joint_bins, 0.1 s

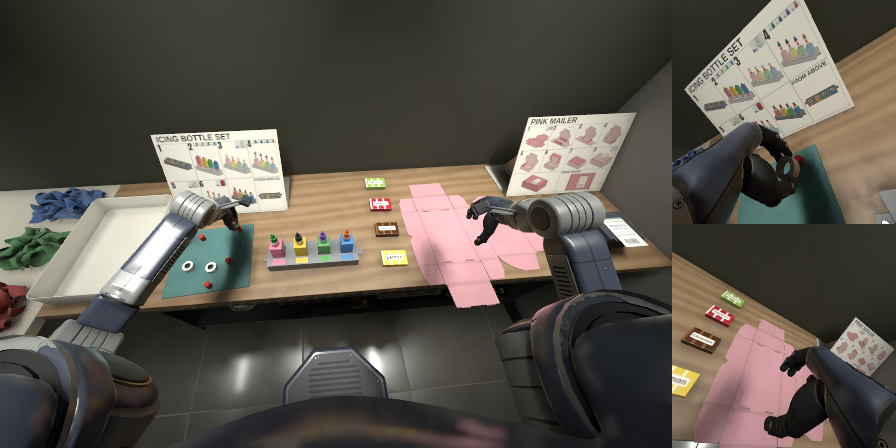R joints 97 49 -77 116 43 -81 19, 410 -401 217, 0 0 -100, 97 -26 0, 68, tips 15 5 125, 24 88 125, 6 89 125, -10 41 66, -21 39 60. L joints 62 50 -84 91 25 -67 43, 549 296 120, 0 0 -100, -97 -25 -1, 26, tips 15 -25 124, 24 -66 126, 6 -67 125, -10 -41 57, -22 -41 52. Torso joints 721. Base. Camera 105 -6 711, 57 -4 -82, -7 -100 0

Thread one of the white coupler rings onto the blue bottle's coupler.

128 128 128 128 128 128 128 180 128 128 128 128 128 128 128 128 128 128 128 128 128 128 128 118 127 129 136 121 115 142 29 128 129 128 129 127 128 128 128 128 128 128 128 128 128 128 128 128 128 128
